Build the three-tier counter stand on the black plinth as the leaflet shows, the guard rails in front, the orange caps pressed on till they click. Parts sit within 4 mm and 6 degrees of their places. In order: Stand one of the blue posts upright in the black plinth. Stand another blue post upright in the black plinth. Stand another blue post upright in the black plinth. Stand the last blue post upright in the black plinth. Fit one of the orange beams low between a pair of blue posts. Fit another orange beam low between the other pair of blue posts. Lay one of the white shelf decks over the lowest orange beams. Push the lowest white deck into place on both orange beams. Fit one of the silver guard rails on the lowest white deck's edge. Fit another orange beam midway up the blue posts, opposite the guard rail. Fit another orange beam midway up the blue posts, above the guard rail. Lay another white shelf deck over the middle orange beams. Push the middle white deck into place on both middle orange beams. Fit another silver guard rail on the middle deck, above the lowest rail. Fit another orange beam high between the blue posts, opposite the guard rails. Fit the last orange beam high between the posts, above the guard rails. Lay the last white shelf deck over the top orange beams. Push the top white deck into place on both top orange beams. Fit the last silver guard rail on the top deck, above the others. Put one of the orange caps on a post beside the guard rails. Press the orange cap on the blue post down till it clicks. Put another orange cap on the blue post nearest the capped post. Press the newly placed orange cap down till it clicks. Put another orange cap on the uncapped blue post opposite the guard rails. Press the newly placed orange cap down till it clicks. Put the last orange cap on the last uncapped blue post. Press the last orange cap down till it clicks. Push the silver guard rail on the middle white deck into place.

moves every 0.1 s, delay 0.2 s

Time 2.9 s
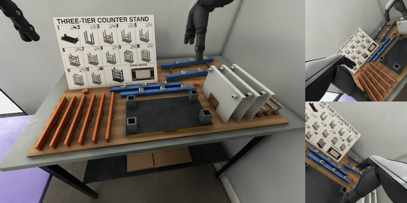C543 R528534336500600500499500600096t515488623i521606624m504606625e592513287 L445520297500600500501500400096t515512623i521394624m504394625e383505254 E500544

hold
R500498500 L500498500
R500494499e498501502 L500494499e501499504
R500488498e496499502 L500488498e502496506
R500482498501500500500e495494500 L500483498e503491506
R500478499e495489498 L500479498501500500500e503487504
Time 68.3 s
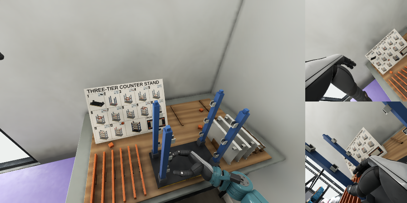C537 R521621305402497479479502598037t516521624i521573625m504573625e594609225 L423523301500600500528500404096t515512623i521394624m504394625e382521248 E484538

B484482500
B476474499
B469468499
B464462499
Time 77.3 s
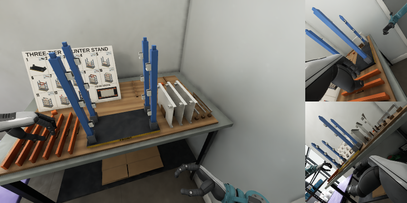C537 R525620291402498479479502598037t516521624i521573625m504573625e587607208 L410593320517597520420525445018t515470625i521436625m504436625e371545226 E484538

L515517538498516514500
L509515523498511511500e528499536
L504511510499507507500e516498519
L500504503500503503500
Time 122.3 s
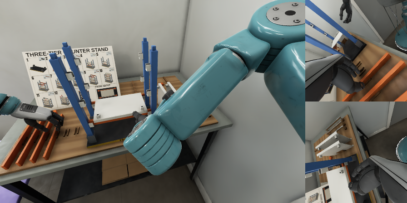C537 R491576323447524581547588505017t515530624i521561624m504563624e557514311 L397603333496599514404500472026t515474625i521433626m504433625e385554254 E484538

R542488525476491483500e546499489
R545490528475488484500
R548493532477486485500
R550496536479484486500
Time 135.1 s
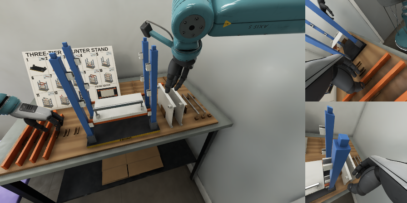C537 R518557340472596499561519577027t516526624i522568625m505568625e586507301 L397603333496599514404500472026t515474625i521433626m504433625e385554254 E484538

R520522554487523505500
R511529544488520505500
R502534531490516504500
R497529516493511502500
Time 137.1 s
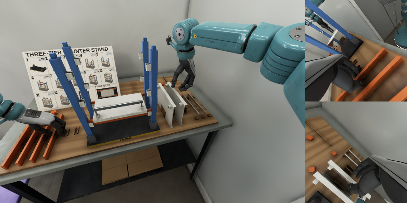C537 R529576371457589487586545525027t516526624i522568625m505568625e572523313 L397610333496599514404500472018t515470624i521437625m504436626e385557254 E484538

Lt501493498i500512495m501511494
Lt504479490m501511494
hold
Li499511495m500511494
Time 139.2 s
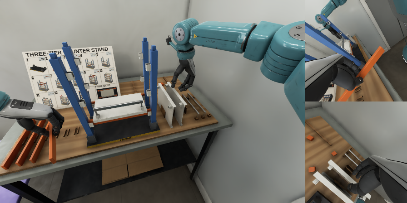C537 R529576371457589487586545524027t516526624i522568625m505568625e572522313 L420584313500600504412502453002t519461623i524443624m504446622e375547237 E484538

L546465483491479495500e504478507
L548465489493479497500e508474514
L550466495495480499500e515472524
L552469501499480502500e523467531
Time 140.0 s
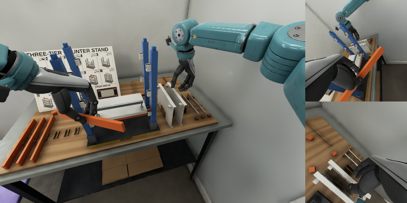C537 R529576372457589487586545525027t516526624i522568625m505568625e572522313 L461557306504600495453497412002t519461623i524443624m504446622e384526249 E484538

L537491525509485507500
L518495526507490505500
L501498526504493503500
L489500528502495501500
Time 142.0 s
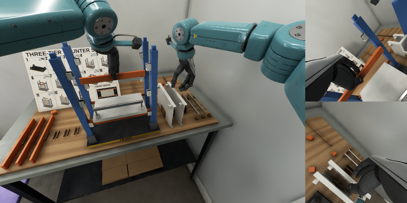C537 R529576371457589487586545525027t516526624i522568625m505568625e572522313 L466553352488599504517506402002t519461623i524443624m504446622e424515275 E484538

L500500503499502500500
L500501506498505499500
L500502508497506499500
L500501508497506499500
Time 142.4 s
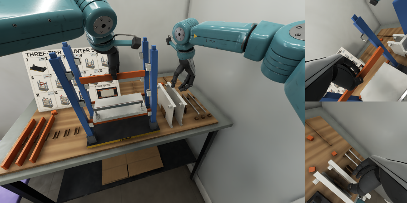C537 R529576371457589487586545525027t516526624i522568625m505568625e572522313 L466553353488599503515505401002t519461623i524443624m504446622e424515275 E484538

L499502509498506499500
L497503509500505499500
L494502505
L493501501500500500500e497498499
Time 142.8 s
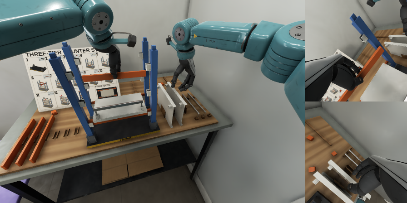C537 R529576371457589487586545525027t516526624i522568625m505568625e572522313 L465554357490599501507501400002t519461623i524443624m504446622e425518276 E484538

L495501501500498500500e500497499
L497501503500496500500
L499502506500494500500
L499501506500494500500
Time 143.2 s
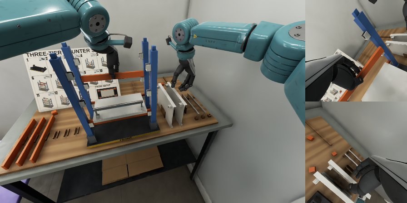C537 R529576371457589487586545525027t516526624i522568625m505568625e572522313 L463555358490599501507502400002t519461623i524443624m504446622e424518276 E484538

L500501504500496500500
L501502502
hold
hold
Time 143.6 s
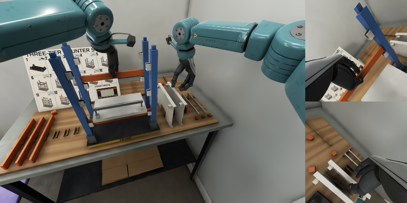C537 R529575371457589487586545525027t516526624i522568625m505568625e572522313 L463555360490599500514501401002t519461623i524443624m504446622e428518277 E484538

hold
L500500501
L500501501
L500502501
L500503500
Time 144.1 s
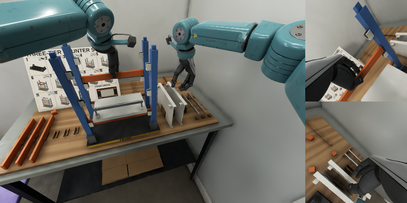C537 R529576371457589487586545525027t516526624i522568625m505568625e572522313 L463556360490599500514501401002t519461623i524443624m504446622e428518277 E484538

L500505500
L500506500
L500506500
L500507499
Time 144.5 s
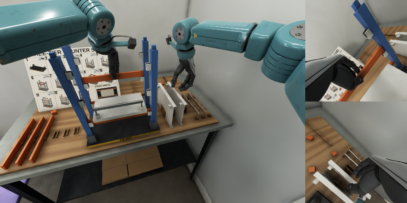C537 R529576371457589487586545525027t516526624i522568625m505568625e572522313 L463558360490599500514501401002t519461623i524443624m504446622e428519277 E484538

L500507499
L500506500
hold
L501501500
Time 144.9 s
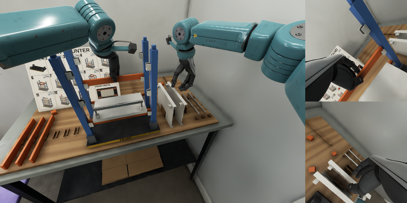C537 R529576371457589487586545525027t516526624i522568625m505568625e572522313 L463560360490599500514501401002t519461623i524443624m504446622e427520277 E484538

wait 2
Lt501483493i498508497m500507496
Lt500494498i499503499m500503499
Lt500501500i500499500m500499500
Lt500501500
Lt500501500i501498500m500498500
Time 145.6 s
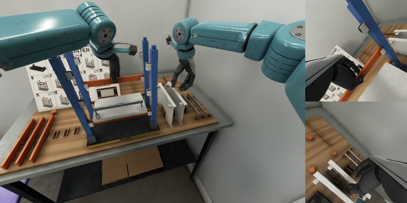C537 R529576371457589487586545525027t516526624i522568625m505568625e572522313 L463561360490599500514501401003t519462623i524443624m504446622e427521278 E484538

Lt500502500i501498500m500498500
Lt499506500i500494500m500494500
Lt498509501i498492501m500492502
Lt497507501i498494501m500492502
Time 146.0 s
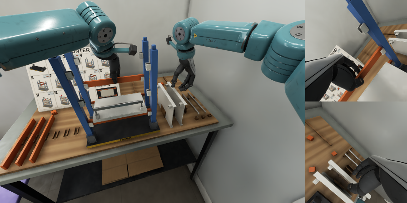C537 R529576371457589487586545524027t516526624i522568625m505568625e572522313 L463561360490599500514501401010t519466623i525439624m504442623e427521278 E484538

Li497497501
Lt498502500m500497501
hold
L499499500
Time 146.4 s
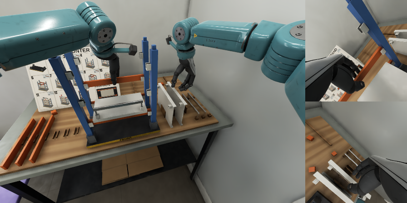C537 R529576371457589487586545525027t516526624i522568625m505568625e572522313 L463561360490599500514501401024t516473624i522433625m504434624e427521278 E484538

L499494500
L500486500
L500475499501502501500
L498465496501504502500
L492456489501507503500e493478488
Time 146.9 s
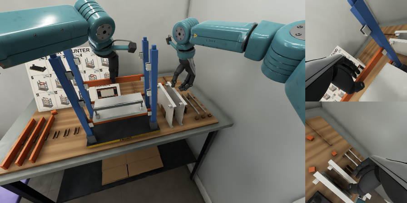C537 R529576371457589487586545524027t516526624i522568625m505568625e572522313 L463558360490599500514501401025t515473624i522433626m504433625e428520277 E484538

L485450482502509503500e482474482
L478450475503512504500
L472455470503514505500
L465463467503516505500
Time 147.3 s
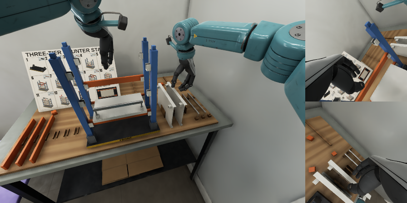C537 R529576371457589487586545525027t516526624i522568625m505568625e572522313 L460541356486599504505504400025t515473624i522433626m504433625e424512273 E484538

L460472464504518504500
L453486465504521503500e444507463
L449501468503522503500
L449518475502521502500
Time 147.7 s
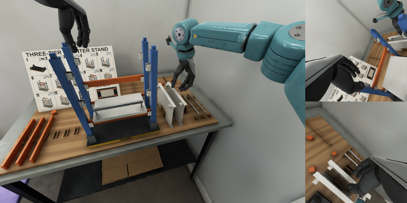C537 R529576371457589487586545524027t516526624i522568625m505568625e572522313 L443524341481597515477511403025t515473624i522433626m504433625e400508257 E484538

L452533482501521500500
L455543488500520500500
L459548492500520501500
L464551496500520503500e482532483
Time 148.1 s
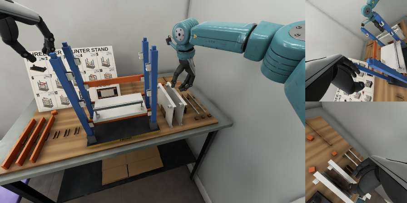C537 R529576371457589487586545524027t516526624i522568625m505568625e572522313 L423533331485596524448513416025t515473624i522433626m504433625e381523244 E484538

L466553499500519503500e487529486
L468554500500519504500e491527490
L470555501500519505500e495526496
L472555501500518505500e498524500
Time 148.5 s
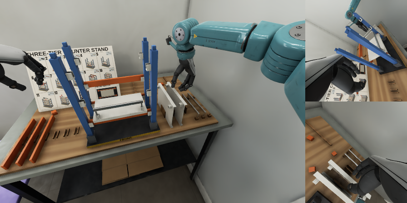C537 R529576371457589487586545525027t516526624i522568625m505568625e572522313 L409551330489595528429512431025t515473624i522433626m504433625e376533238 E484538

L474556501500517505500e500522502
L475557501501515505500e501522505
L477557502501514505500e503522506
L481553501500513505500e505520509
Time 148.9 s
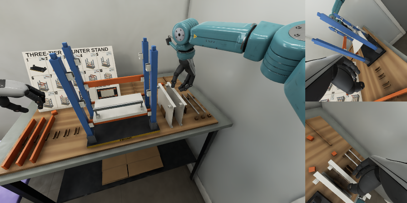C537 R529576372457589487586545525027t516526624i522568625m505568625e572522313 L396578330491595531411506455025t515473624i522433626m504433625e375546238 E484538

L486546500500512505500e505516509
L492533500500508503500
L497521500
L499509500
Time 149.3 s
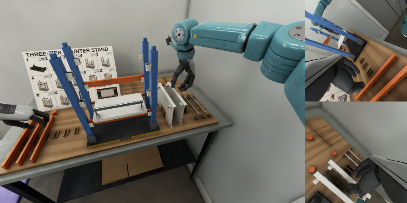C537 R529576371457589487586545525027t516526624i522568625m505568625e572522313 L389597330490594533405501470025t515473624i522433626m504433625e376552240 E484538

hold
hold
hold
L500506500i500501500
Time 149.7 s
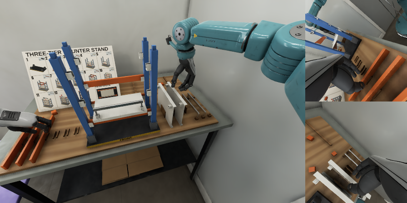C537 R529576371457589487586545525027t516526624i522568625m505568625e572522313 L388603330491594533404500472025t515473624i522433626m504433625e377554241 E484538

L500513500t500494499i499505499m500502500
L500516500t500498500i500503500
L500514500t500496499i500503499
L500509500t501489497i500508498m500504499
Lt500500501i500501500m500501500
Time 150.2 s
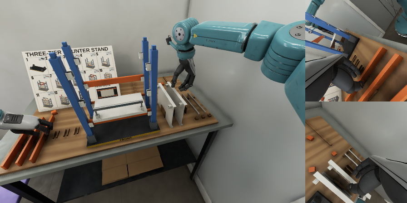C537 R529576371457589487586545524027t516526624i522568625m505568625e572522313 L388607330491594533404500472020t515470624i521436625m504435625e377556241 E484538

Lt500494499i500504499m500503499
Lt499506502i500495501m500499501
Lt500497501i500506500m500506501
Lt503483495i500511496m501511495
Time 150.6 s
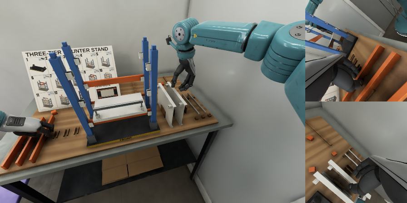C537 R529576371457589487586545525027t516526624i522568625m505568625e572522313 L388609330490594533404500472011t516465623i521441624m504438624e377557241 E484538

Lt504477491m501511495
Lt504478490i499507498m501511494
Lt503478489i499511495m500511494
L500500500t502478489
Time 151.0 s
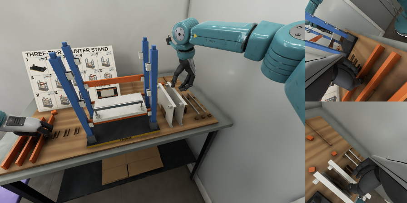C537 R529576371457589487586545525027t516526624i522568625m505568625e572522313 L388609330490594533404500472003t517461623i522443624m505443623e377557241 E484538

hold
Lm500510494
Li499509496
hold
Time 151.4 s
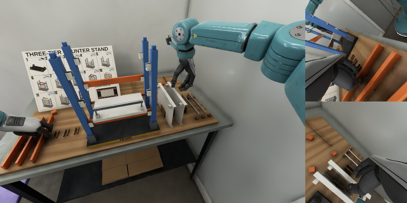C537 R529576371457589487586545525027t516526624i522568625m505568625e572522313 L388609330491594533404500472002t517461622i522443624m504444623e377557242 E484538

hold
L500493500
L500486500
L500480500
L502480498500498499500
L510478492498493499500
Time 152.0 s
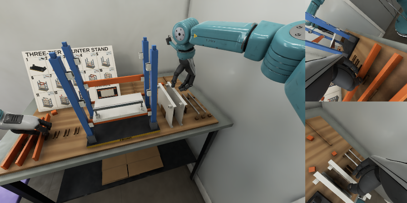C537 R529576371457589487586545524027t516526624i522568625m505568625e572522313 L388605330491594533404500473002t517460622i523442624m504444622e377556241 E484538

L520476484496489499500e490485480
L530472476495486499500e488481474
L537468471494485498500
L542467470493483497500
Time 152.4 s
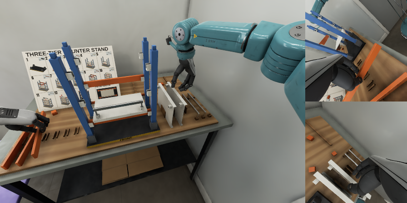C537 R529576371457589487586545524027t516526624i522568625m505568625e572522313 L393596325488595528408500462002t517460622i523442624m504444622e374552237 E484538

L545466471492482497500
L547466474491481498500
L548466478491480498500
L550467482491479498500
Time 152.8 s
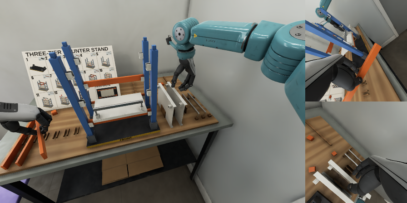C537 R529576371457589487586545525027t516526624i522568625m505568625e572522313 L411582313485598515420497440002t517460622i523442624m504444622e371544228 E484538

L552467486491477499500e514473530
L554468493494476500500e522466538
L555470500496475502500e530463544
L556474507500474504500e542460548
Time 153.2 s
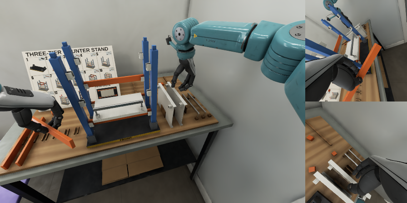C537 R529576371457589487586545525027t516526624i522568625m505568625e572522313 L433568305484599498442489419002t517460622i523442624m504444622e375535236 E484538

L557476515504473506500e554457548
L556480522507472508500e565460546
L553484528509473508500
L545489532510476507500
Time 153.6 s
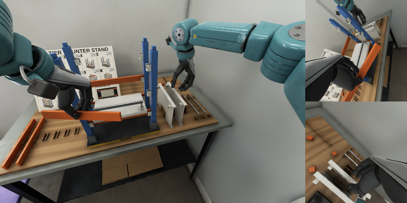C537 R529576372457589487586545525027t516526624i522568625m505568625e572522313 L456557309478597493478488403002t517460622i523442624m504444622e392518255 E484538

L535494533510480506500
L520498527508486505500
L508501518505492503500
L500501509
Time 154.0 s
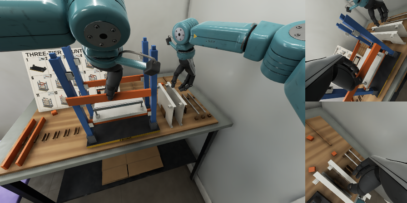C537 R529576371457589487586545525027t516526624i522568625m505568625e571522313 L473553323469595497511500401002t517460622i523442624m504444622e420508270 E484538

L499501503501499500500
hold
hold
L499501502500499499500
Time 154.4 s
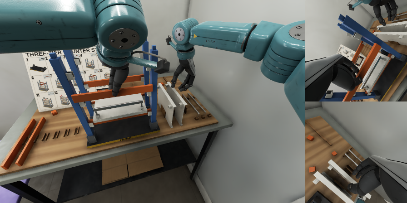C537 R529576371457589487586545525027t516526624i522568625m505568625e572522313 L473553326468595498517504401002t517460622i523442624m504444622e426508272 E484538

L497501504499498499500
L495502505499497499500
L495502505499497499500
L496502508500496499500
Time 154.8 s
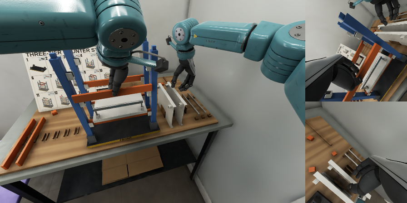C537 R529576371457589487586545525027t516526624i522568625m505568625e572522313 L472554327469595497519503402002t517460622i523442624m504444622e426509272 E484538

L498503510500496499500
L502503508
L505501505500500500500
L504501503500502500500
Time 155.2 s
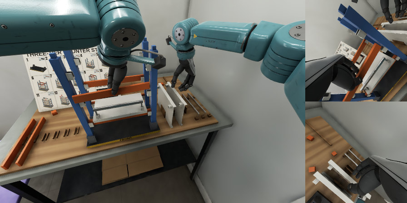C537 R529576371457589487586545524027t516526624i522568625m505568625e572522313 L471555330470595495524502403002t517460622i523442624m504444622e427510273 E484538

L502501504501504500500
L499501505501506500500e496498498
L498502505500507500500
L498502503
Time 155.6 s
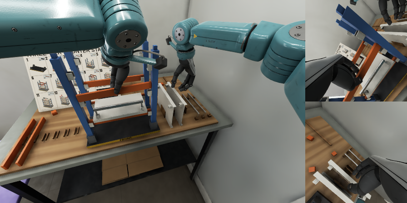C537 R529576371457589487586545525027t516526624i522568625m505568625e572522313 L473555332470595496520503402002t517460622i523442624m504444622e428511274 E484538

L497502502
hold
hold
hold
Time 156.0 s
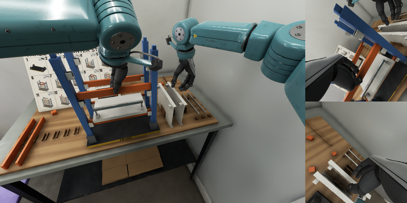C537 R529576371457589487586545525027t516526624i522568625m505568625e572522313 L471556333470595498515502401002t517460622i523442624m504444622e426511273 E484538

L500500499
hold
L500502500
L500503500
L500505500
L500506499500501500500
L500506499
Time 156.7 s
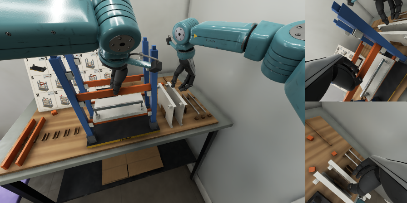C537 R529576371457589487586545524027t516526624i522568625m505568625e572522313 L471557333470595498515502401002t517460622i523442624m504444622e426511273 E484538

L500506500
L500506500
L500506500
L500504500
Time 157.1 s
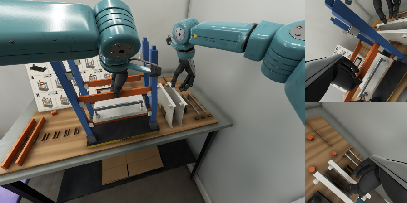C537 R529576371457589487586545524027t516526624i522568625m505568625e572522313 L471560333470595498514502401002t517460622i523442624m504444622e425513274 E484538

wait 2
Lt501484493i499508497m500507496
Lt500494498i500503499m500503499
Lt500501500i500499500m500499500
Lt500501500i500499500
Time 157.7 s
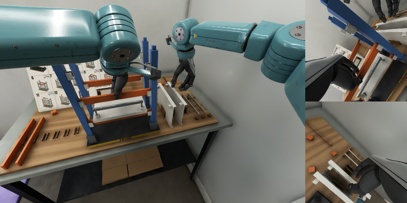C537 R529576371457589487586545525027t516526624i522568625m505568625e572522313 L471561333470595498514502401002t517460622i523442624m504444622e425513274 E484538

Lt500501500i500498500m500498500
Lt500502500i500498500m500498500
Lt500507500i500494500m500494500
Lt499509501i499493501m500493502
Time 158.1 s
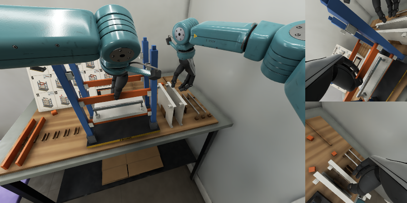C537 R529576371457589487586545525027t516526624i522568625m505568625e572522313 L471561333470595498514502401007t517463622i523439624m504441623e425513274 E484538

Lt498508501i499495501
Lt498505502m500496502
Lt499503501
hold
